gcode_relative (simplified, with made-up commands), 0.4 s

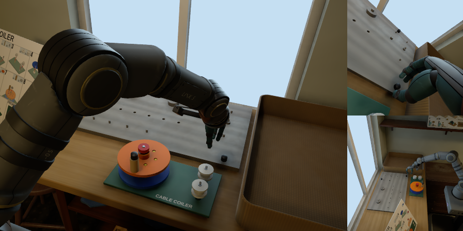R 568 -223 104, -1 2 -100, 98 -19 -1, 27, tips 12 20 105, 20 59 105, 6 59 105. Base. Camera -70 -318 613, 78 26 -56, 34 -94 4

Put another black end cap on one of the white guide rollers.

G91 G1 X19.8 Y-20.8 Z-36.8 A0.1 B0.2 C-4.8 S26.5
